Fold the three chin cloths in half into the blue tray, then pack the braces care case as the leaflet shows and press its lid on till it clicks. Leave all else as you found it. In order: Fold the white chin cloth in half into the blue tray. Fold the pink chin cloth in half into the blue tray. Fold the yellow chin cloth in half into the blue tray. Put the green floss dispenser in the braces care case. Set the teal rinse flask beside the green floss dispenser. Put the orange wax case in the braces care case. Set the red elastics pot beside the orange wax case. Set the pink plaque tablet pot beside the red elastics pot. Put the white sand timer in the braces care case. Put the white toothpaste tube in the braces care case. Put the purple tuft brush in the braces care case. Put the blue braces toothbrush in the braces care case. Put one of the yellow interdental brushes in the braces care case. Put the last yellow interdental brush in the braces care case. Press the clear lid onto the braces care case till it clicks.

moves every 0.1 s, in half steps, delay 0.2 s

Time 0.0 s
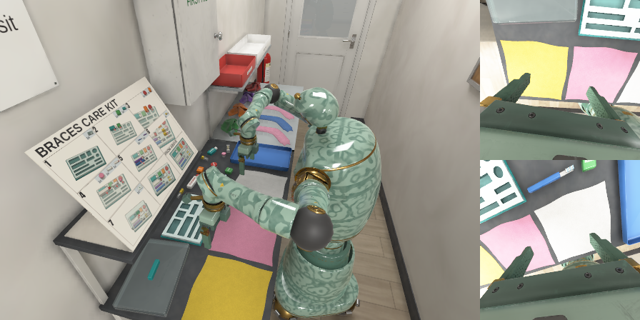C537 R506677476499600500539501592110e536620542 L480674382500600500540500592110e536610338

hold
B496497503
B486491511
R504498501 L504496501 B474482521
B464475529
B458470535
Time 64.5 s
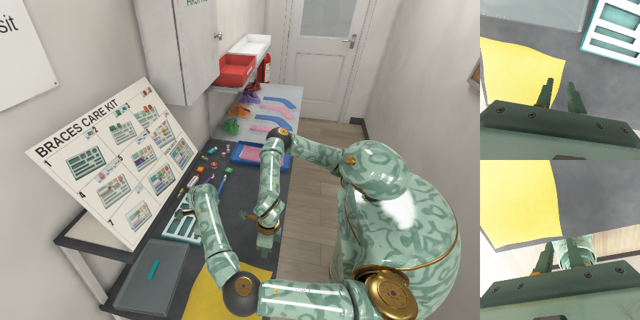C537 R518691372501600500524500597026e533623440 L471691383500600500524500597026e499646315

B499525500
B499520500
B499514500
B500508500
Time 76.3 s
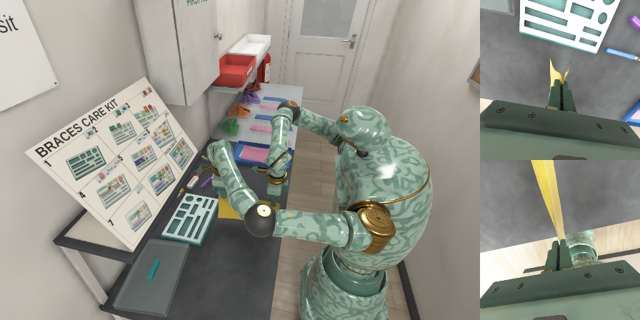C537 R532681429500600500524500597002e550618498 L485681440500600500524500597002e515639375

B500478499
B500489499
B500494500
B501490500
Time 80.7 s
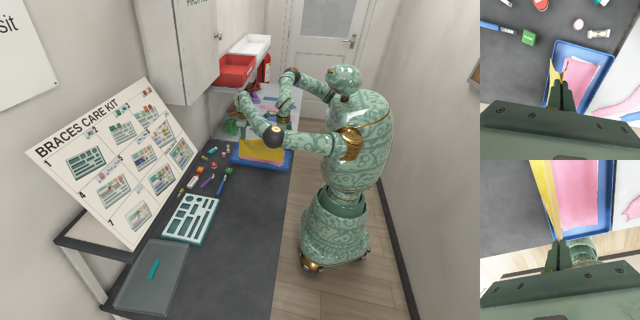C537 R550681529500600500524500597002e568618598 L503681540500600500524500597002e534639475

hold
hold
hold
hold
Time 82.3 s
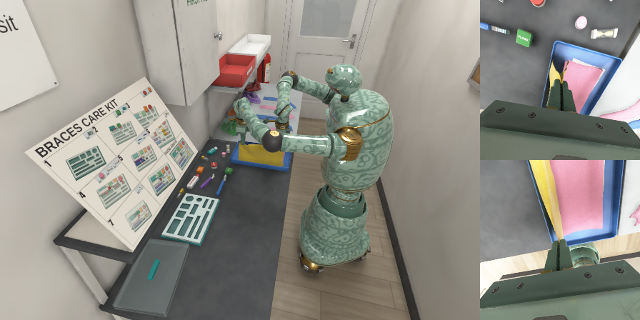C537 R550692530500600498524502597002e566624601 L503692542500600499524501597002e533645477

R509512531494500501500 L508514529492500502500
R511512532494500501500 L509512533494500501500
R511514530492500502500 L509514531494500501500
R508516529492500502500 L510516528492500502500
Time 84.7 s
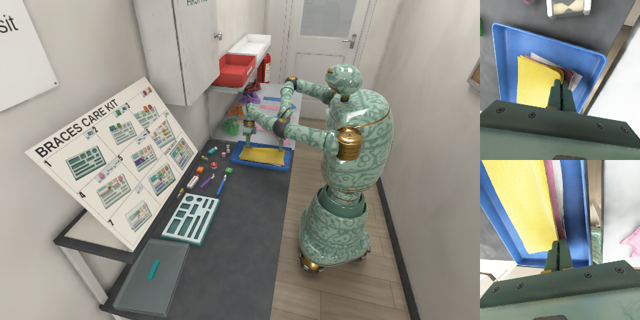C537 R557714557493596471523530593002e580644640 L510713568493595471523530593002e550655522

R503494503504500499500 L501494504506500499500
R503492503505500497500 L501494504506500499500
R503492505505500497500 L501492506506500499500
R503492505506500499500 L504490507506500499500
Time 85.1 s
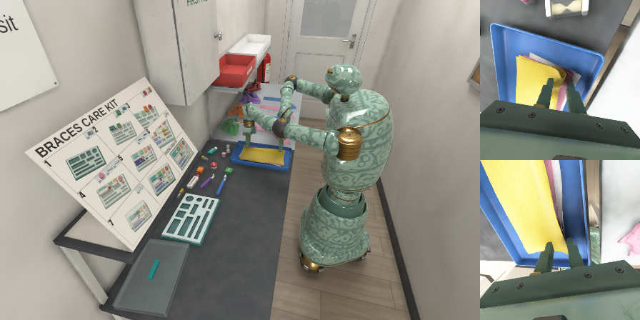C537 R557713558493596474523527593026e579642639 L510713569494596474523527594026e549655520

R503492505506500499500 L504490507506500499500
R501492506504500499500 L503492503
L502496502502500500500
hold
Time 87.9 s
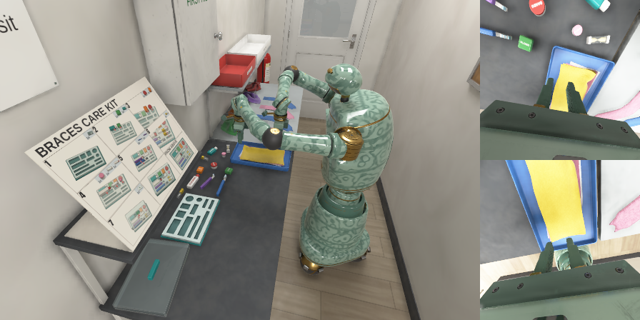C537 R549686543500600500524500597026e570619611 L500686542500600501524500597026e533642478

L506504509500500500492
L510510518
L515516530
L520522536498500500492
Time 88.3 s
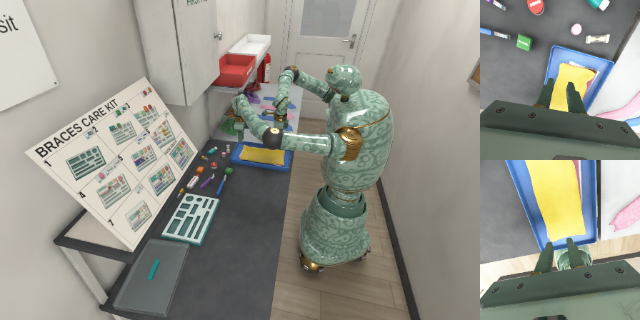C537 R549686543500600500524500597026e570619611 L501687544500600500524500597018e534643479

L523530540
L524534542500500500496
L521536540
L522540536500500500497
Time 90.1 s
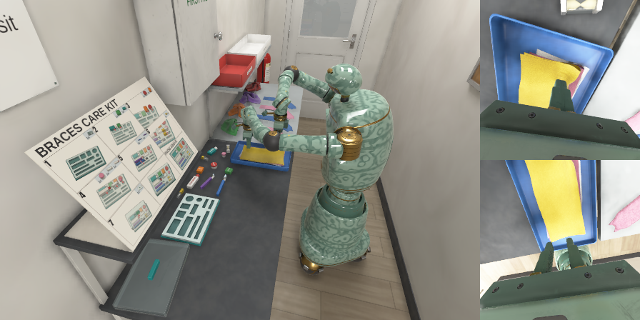C537 R549686543500600500524500597026e570619611 L511711563500600500524500597000e536656494

L501508504
L503510503
L502510502
L503510503
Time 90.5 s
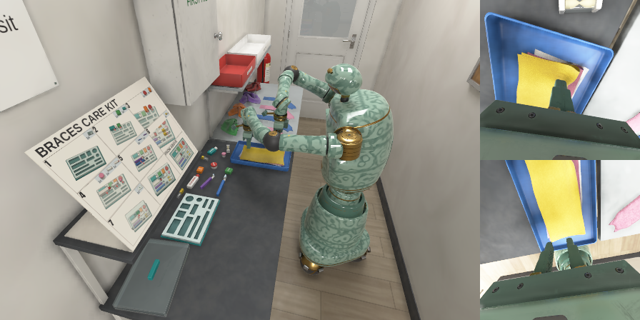C537 R549686543500600500524500597026e570619611 L512712563500600500524500597000e537657495

L503508503
L503508503
L501510504
L501510504
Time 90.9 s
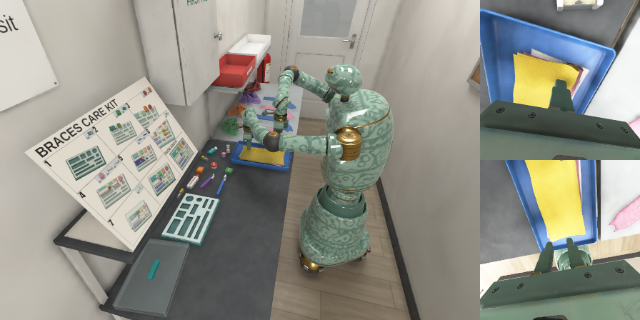C537 R549686543500600500524500597026e570619611 L512714564500600500524500597000e537658496

L503510503
L503508503502500500500
L503506503
L500504502
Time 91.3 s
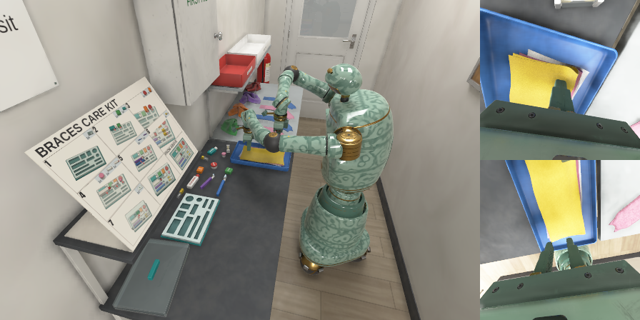C537 R549686543500600500524500597026e570619611 L512717565500600500524500597000e538660497

hold
hold
L502488500
L502476500
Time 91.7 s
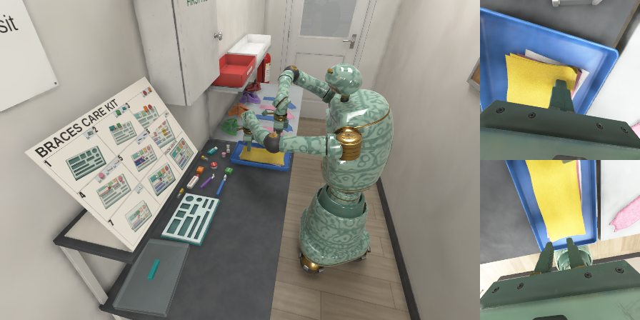C537 R549686543500600500524500597026e570619611 L512718565500600500524500597000e538660497

L500462500
L500452498
L499450496
L499450494
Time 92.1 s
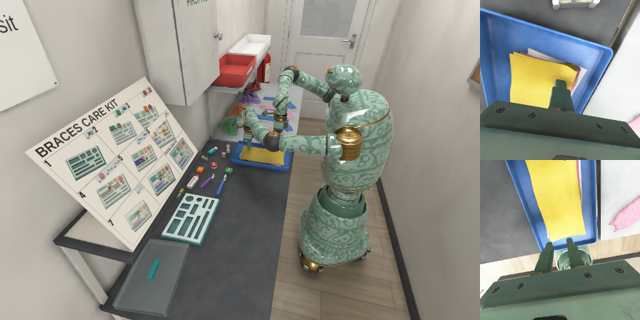C537 R549686543500600500524500597026e570619611 L512712565500600500524500597000e537656496

L495452487
L491454479
L487456470
L484458463
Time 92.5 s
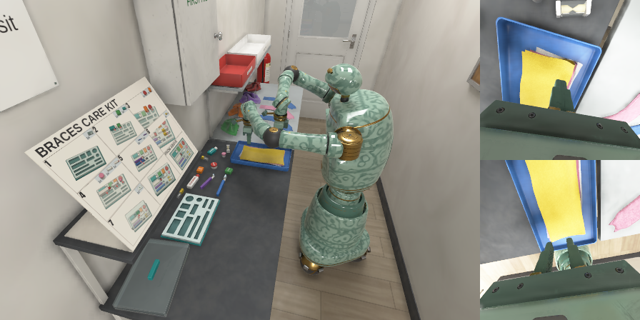C537 R549686543500600500524500597026e570619611 L511702563500600500524500597000e536650494

L480460455
L479464449
L475466442
L472470437
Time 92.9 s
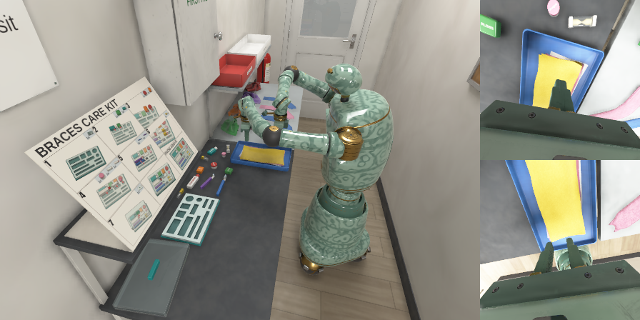C537 R549686543500600500524500597026e570619611 L507693555500600500524500597000e534645486

L470476437
L473482441
L479488451
L484492465
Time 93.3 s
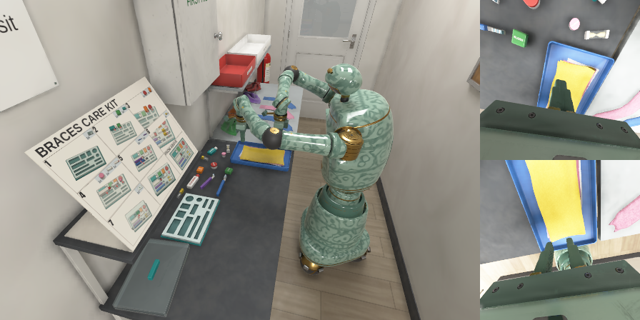C537 R549686543500600500524500597026e570619611 L501687541500600500524500597000e533643476

L492496481498500502500
L498498492
hold
hold
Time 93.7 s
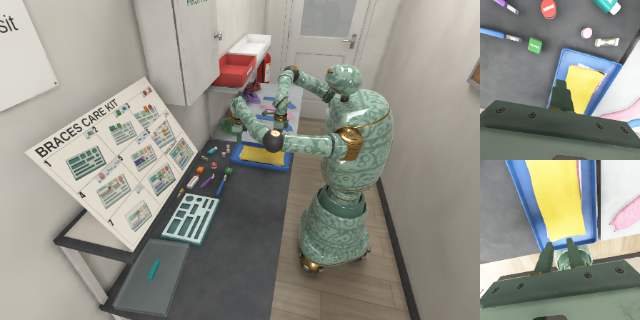C537 R549686543500600500524500597026e570619611 L498686535500600500524500597000e533642472

R506500509500506500529 L509500496500506500540
R511500520500512500500 L517500492500512500540
R517498531500518500500 L528502486500518500532e500514473
R521498540500524500500 L535504480500522500500
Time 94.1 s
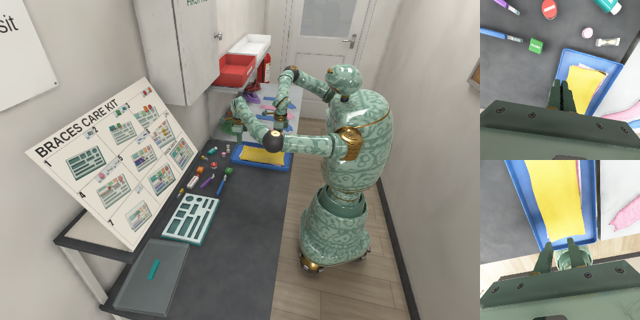C537 R549686544500600500527500596055e571619613 L499686534500600500526500596033e533642470

R525498550500530500500 L540504477500526500500
R528498553500532500500 L544504476500530500500
R531498555502532500500 L548504475500532500500
R529498555502534500500 L547506473500532500500
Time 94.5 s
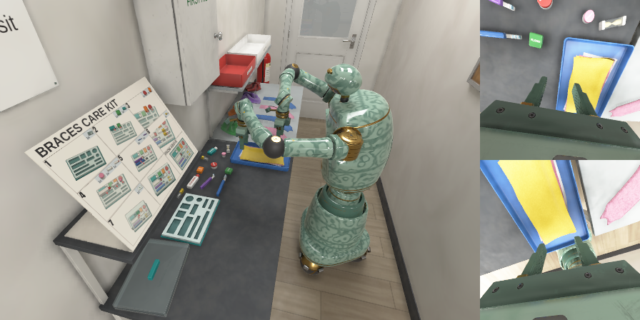C537 R554686553500600500545500589055e575619624 L506687530499600500543500590050e534645462

R529500555500534500500 L547506473500530500500
R531500557500532500500 L547506473500530498500
R531498557502532498500 L546506476500532498500
R529498555502534498500 L546506476500532500500
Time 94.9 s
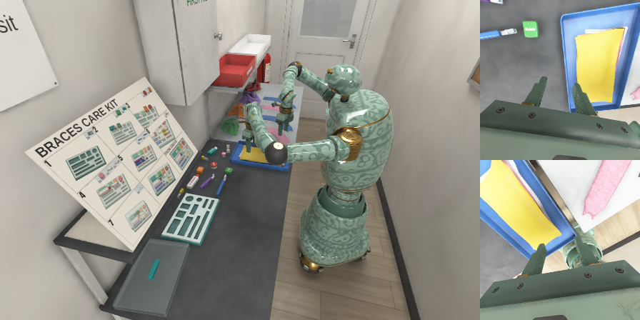C537 R560686566499600500566501575055e583620636 L516689524499600500563501578050e536647454

R529500555502534500500 L547506473500530500500
R529500555500532500500 L547504473500530500500e510516473
R530498553500532500500 L545504474500530498500
R530498553502534500500 L545506474500530498500
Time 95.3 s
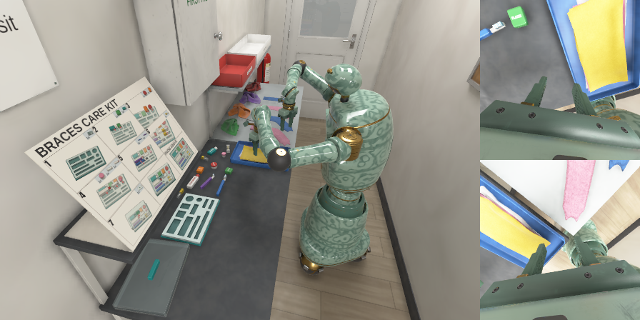C537 R566686578500600500582500557055e592621647 L526690519499600500579501561050e538650447

R529498555502534500500 L548508475500530500500
R529500555500532500500 L546506476500530500500
R527500549500530500500 L542504476500528500500
R524498544502526500500 L538504479500526500500
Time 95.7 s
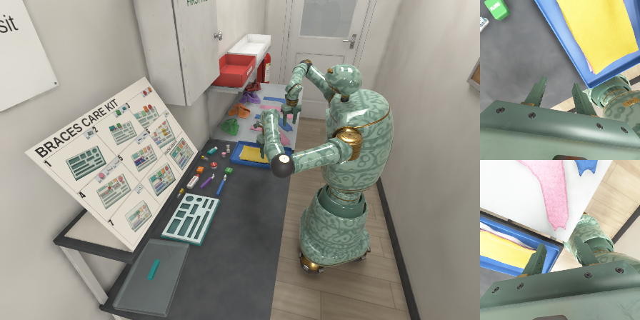C537 R572686590500600500594500534055e605624657 L536692513500600500591500541050e540652441

R518498535502520500500 L529506483500520498500
R513500524502516500500 L520504487500514498500
R507500513 L511500494
hold
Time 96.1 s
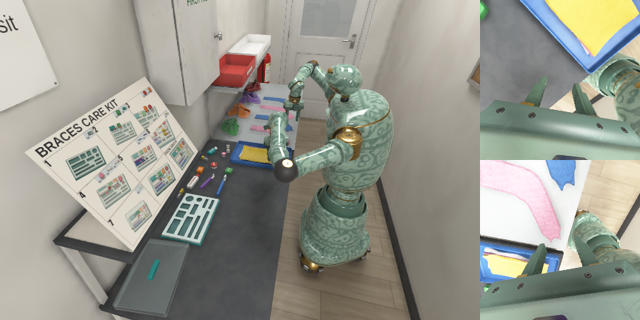C537 R577686599500600500599500516055e614627661 L543693509500600500597500524050e542653437

hold
L502500500
hold
B501503501
B503508503
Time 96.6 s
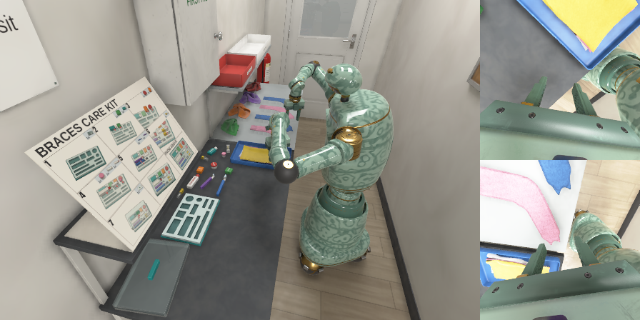C537 R577686600500600500599500514055e615627662 L544693508500600500597500523050e542653437

B506513505
B509519506
B511524508
B513529510
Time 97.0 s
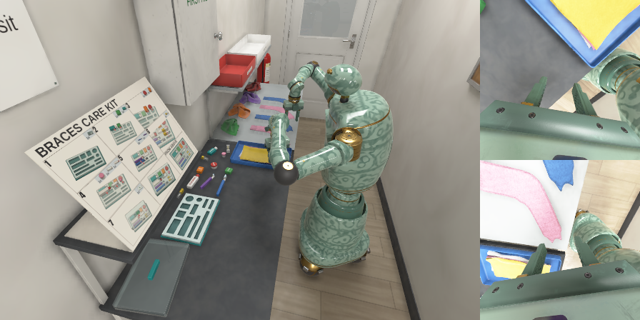C537 R574686596500600500599500516055e609627657 L542693504500600500597500524050e540653431

B514534512
B516539514
B518543515
B520546516
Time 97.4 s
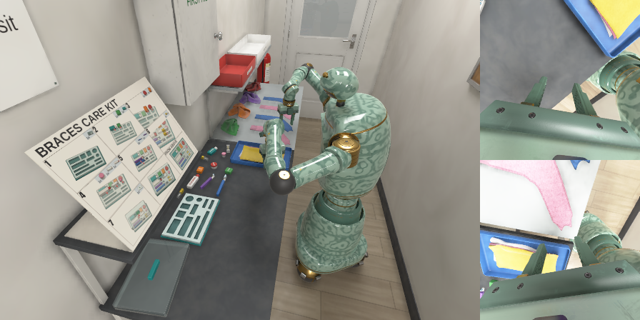C537 R563686581500600500598500519055e595627642 L534693489500600500596500527050e534653414

B521549517
B522552518
B523554519
B524556520
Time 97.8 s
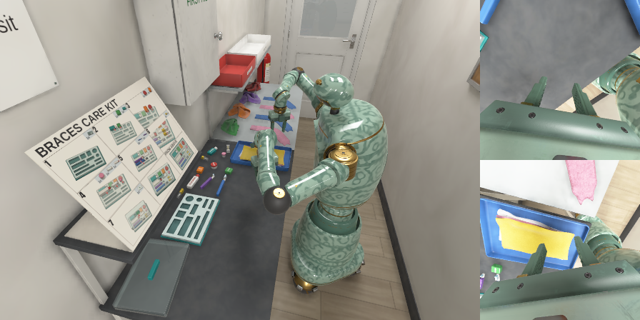C537 R547686559500600500597500524055e576627620 L523693465500600500595500532050e526653390

B524557520
B524558520
B524558521
B524557521
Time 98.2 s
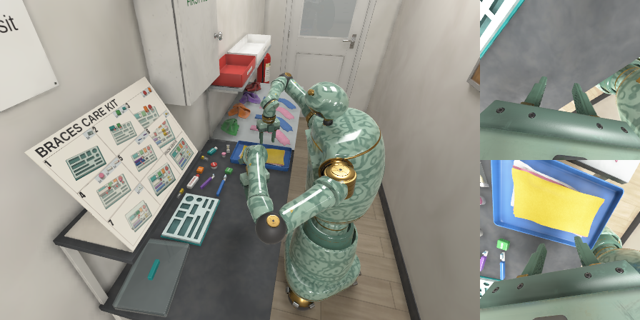C537 R530686531500600500596500529055e554627594 L511693435500600500593499537050e519653360

B524556520
B524555519
B523553518
B521549517
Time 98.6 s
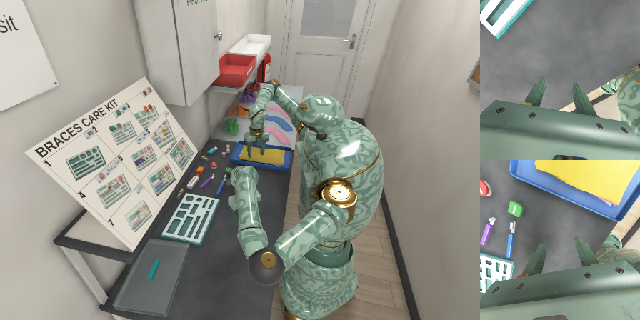C537 R514686501500600500594500535055e535627566 L501693405500600500590499543050e514653331

B519546516
B518543515
B517539514
B515534513
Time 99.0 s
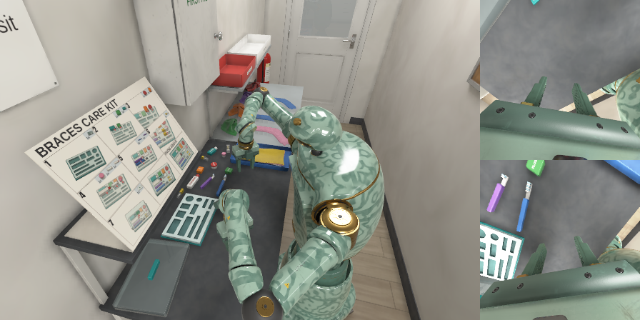C537 R500686473500600500591500540055e520627542 L493693376500600500588499548050e510653306

B513530511
B511525508
B508520506
L500498502 B506514505
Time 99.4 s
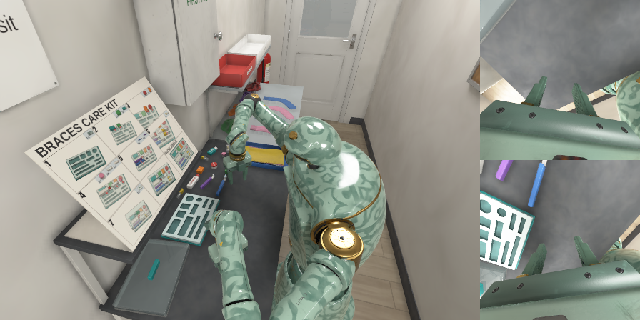C537 R494686457500600501590500543055e510627526 L490693360500600500586499551050e509653290

B504508503
hold
hold
hold
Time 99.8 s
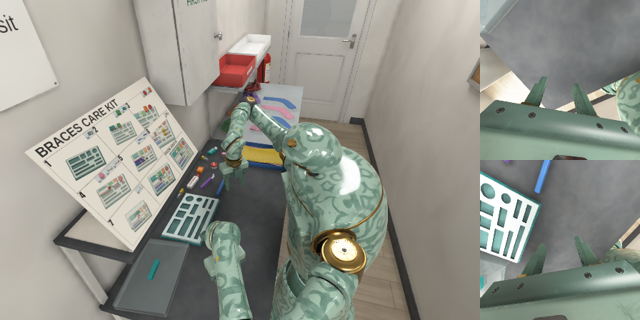C537 R491686451500600501590500544055e508627521 L488693353500600501586499552050e508653285

hold
hold
hold
R500500502
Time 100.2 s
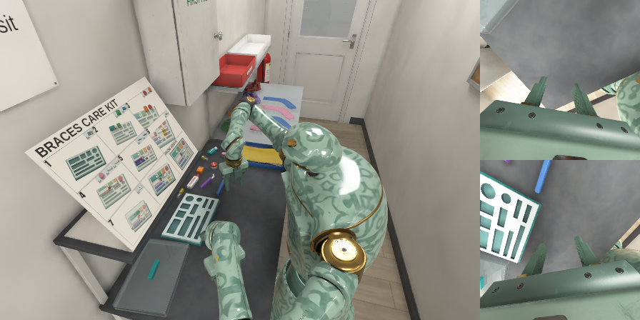C537 R491686451500600500590500544055e508627521 L488693354500600500586499552050e508653285

R498502511500504500500
R497504521500510500500
R493506534500516500500
R490510547500520500500
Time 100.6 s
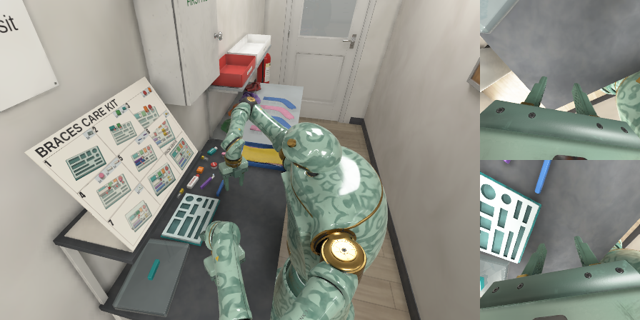C537 R491686452500600500591500542055e510628523 L488693354500600500586499552050e508653285

R488512556500524500500
R487512560500526500500
R485512561500528502500
R485512561502528502500
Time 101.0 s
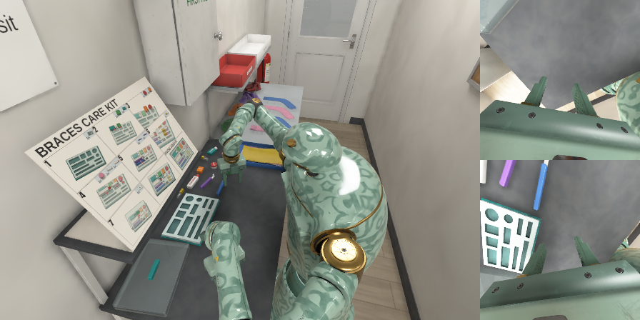C537 R489689463500600500596500527055e519634530 L488693354500600500586499552050e508653285

R485512563502528500500
R485514563500526500500
R485514563500526500500
R485512561502528500500
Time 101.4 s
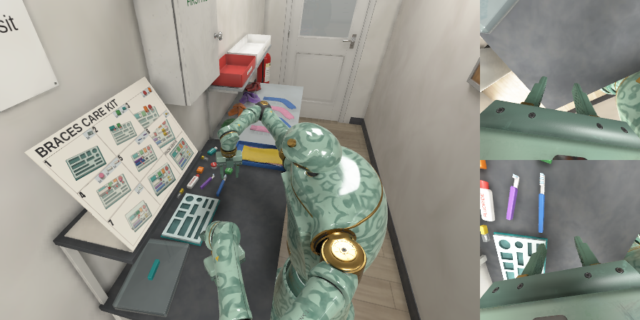C537 R485692477500600500600500506055e530640536 L488693354500600500586499552050e508653285

R486512556502526502500
R486512550502522502500
R490508539500516500500
R494504528500512500500
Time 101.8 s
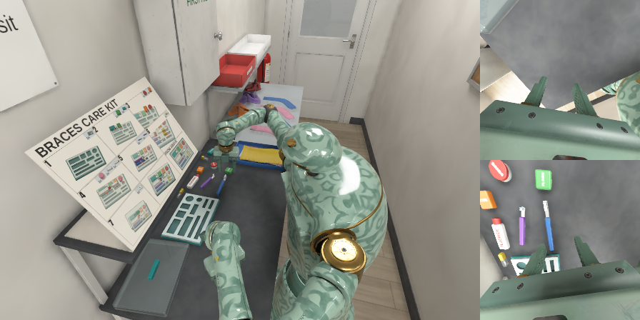C537 R482695490500600500599500487055e537645538 L488693354500600500586499552050e508653285

R497502515
hold
hold
hold
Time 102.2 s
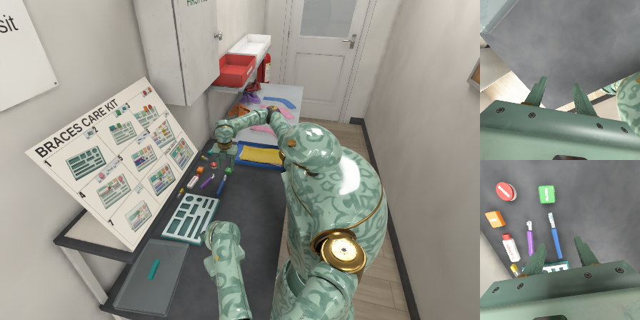C537 R481696495500600500598500480055e539646538 L488693354500600500586499552050e508653285

hold
R502506510500504500500
R502512520500508500500
R505520530500510500500
R506524536500510500500
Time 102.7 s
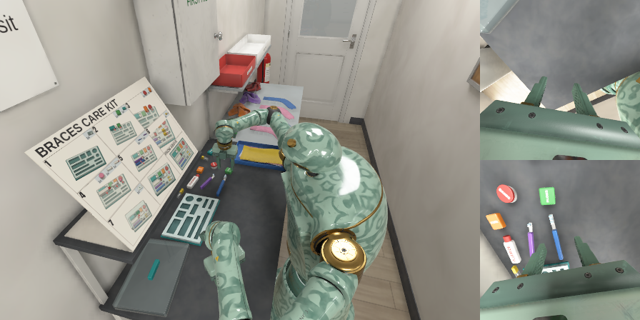C537 R481697497500600500597500477055e540647539 L488693354500600500586499552050e508653285

R504526538500512502500
R504526538500512502500
R507526539500512500500
R504524538500512500500
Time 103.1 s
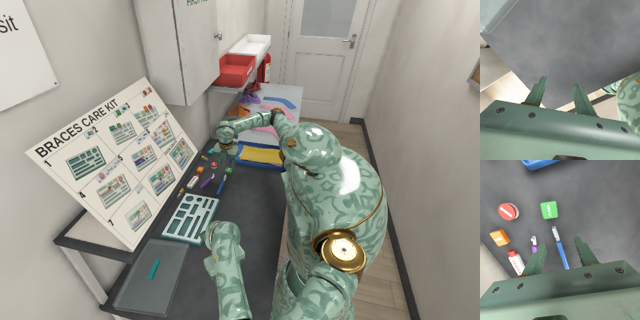C537 R482703505500600500595500469055e546650539 L488693354500600500586499552050e508653285

R505520532500510500500e518516498
R503516524502508500500
R501508514
hold
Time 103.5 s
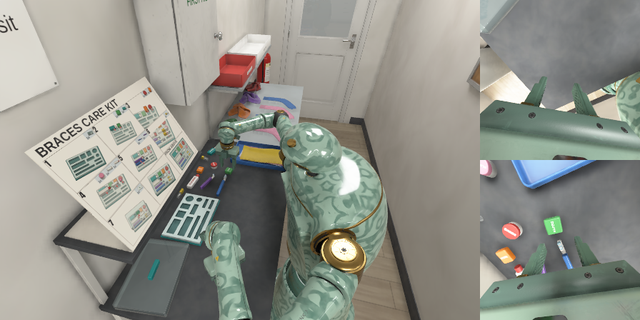C537 R483708512500600500592500462055e550653540 L488693354500600500586499552050e508653285

hold
hold
R502500502
R501504504
R501506506
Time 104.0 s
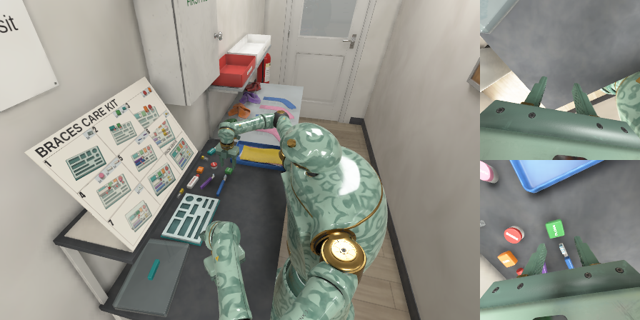C537 R483708513500600501592500461055e550653540 L488693354500600500586499552050e508653285

R502508508498500500500
R502508508
R502508508
R501508506
